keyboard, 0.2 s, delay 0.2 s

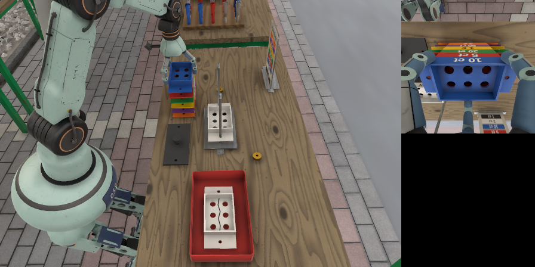R -130 669 953, 1 100 0, 51 0 86, 122, tips 0 -69 147, 60 35 147, -60 35 146. Base. Camera 823, -4 73 68, 100 5 0

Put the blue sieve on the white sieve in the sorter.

> x9 thumb 0 1 -1 index 1 0 1 middle 9 -5 0
